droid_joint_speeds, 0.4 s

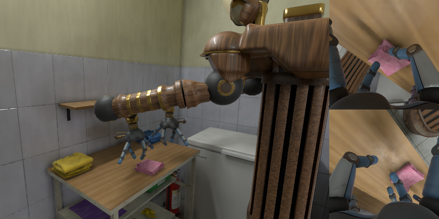R joints 49 84 -105 117 77 -79 -20, 584 -185 133, 0 0 -100, 0 100 0, 50, tips 0 -35 179, 146 0 158, 0 35 179, -146 0 157. L joints 27 78 -101 88 88 -84 -118, 649 60 89, -21 0 -98, 98 0 -21, 40, tips 0 30 179, 145 0 159, 0 -30 179, -145 0 158. Torso joints 383. Base. Camera -132 897 592, 56 -81 -17, -82 -58 3

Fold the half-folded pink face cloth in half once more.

[0.00, 0.00, 0.00, 0.00, 0.00, 0.00, 0.00, 0.74, 0.000, 0.000, 0.000, 0.000, 0.000, 0.000, 0.000, 0.000, 0.000, 0.000, 0.000, 0.000, 0.19, 0.07, 0.02, 0.20, 0.02, -0.05, 0.01, 0.79, 0.000, 0.000, 0.000, 0.000, 0.000, 0.000, 0.000, 0.000, 0.000, 0.000, 0.000, 0.000, 0.002, 0.000, 0.000, 0.000]
